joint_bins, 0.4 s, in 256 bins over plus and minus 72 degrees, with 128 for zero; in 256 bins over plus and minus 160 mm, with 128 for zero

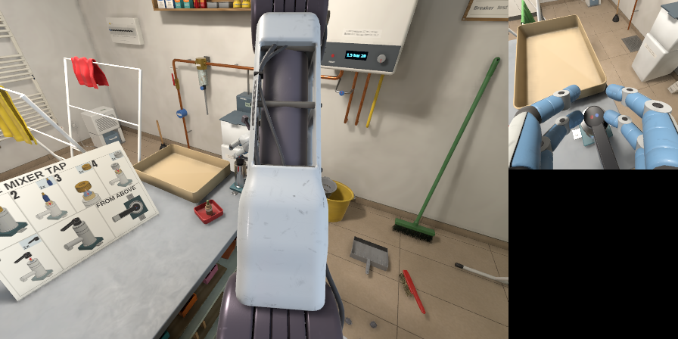R joints 67 40 105 91 34 -38, 618 -568 187, 71 -23 -67, -31 -95 0, 31, tips 19 -23 147, 18 24 147, -18 21 147, -18 -21 147. Torso joints 513. Camera 194 112 643, 38 -73 -57, -89 -46 0

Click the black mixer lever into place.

128 127 128 127 128 129 18 128 133 128 128 122 128 128 124 128 128 132 128 128
